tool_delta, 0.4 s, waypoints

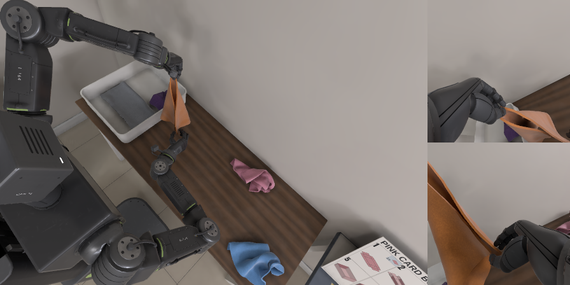R -55 863 480, -20 34 92, 95 -14 26, 17, tips 13 27 103, 17 55 105, 4 57 104, -10 53 102, -24 55 92. L -64 611 569, 0 100 0, -51 0 -86, 0, tips 12 -35 103, 19 -47 105, 3 -47 104, -10 -42 102, -23 -44 91. Base. Camera 1828, 11 89 45, 99 -13 0

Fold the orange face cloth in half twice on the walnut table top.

R501500499501500500499t500499501i500498501m500498501r500500500l501500500 L500500500500500502501t502490496i499509497m500501500r499499500l500500500 B500500500
